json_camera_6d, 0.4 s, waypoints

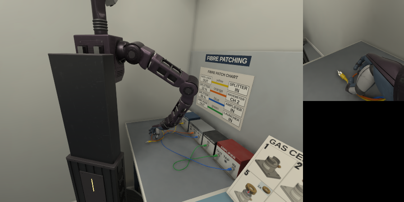R 3 246 939, -40 92 3, -59 -28 76, 13, tips 14 21 90, 14 58 91, 5 36 62, -8 34 55, -18 33 50. Base. Camera 576, 1 -94 -34
{"arm": {"position": [0.003, 0.246, 0.939], "rotation": [-0.703, -0.282, -0.653, -0.590, -0.281, 0.757], "gripper": 0.013, "thumb": [0.014, 0.021, 0.090], "index": [0.014, 0.058, 0.091], "middle": [0.005, 0.036, 0.062], "ring": [-0.008, 0.034, 0.055], "little": [-0.018, 0.033, 0.050]}, "base": [0.000, 0.000, 0.000]}

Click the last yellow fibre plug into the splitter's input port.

{"arm": {"position": [-0.015, 0.272, 0.930], "rotation": [-0.732, -0.300, -0.611, -0.539, -0.294, 0.790], "gripper": 0.013, "thumb": [0.014, 0.021, 0.090], "index": [0.014, 0.057, 0.091], "middle": [0.005, 0.036, 0.062], "ring": [-0.008, 0.034, 0.055], "little": [-0.018, 0.033, 0.049]}, "base": [0.000, 0.000, 0.000]}
